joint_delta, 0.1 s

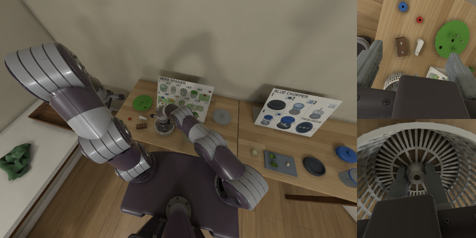R joints -48 86 -1 56 0 40 133, 405 202 19, 0 0 -100, -100 -10 1, 27. L joints 46 10 15 117 0 19 50, 332 475 318, 23 24 -94, 96 8 25, 94. Torso joints 891. Base. Camera 8 17 871, 50 10 -86, 20 -98 0

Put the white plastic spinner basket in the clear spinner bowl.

R499473505524500498501473 L500500500501500500500500
